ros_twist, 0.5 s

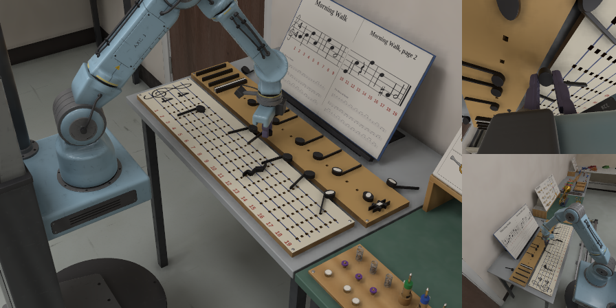R 529 -142 37, 0 0 -100, -80 -60 1, 20. Base. Camera -312 -1283 1038, 42 67 -61, 84 -54 -1

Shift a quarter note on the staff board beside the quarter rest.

twist: {linear: {x: -0.132, y: -0.089, z: 0.010}, angular: {x: 0.00, y: -0.01, z: -0.47}}
gripper: {position: 0.014}
cmd_vel: {linear: {x: 0.000, y: 0.000}, angular: {z: 0.000}}
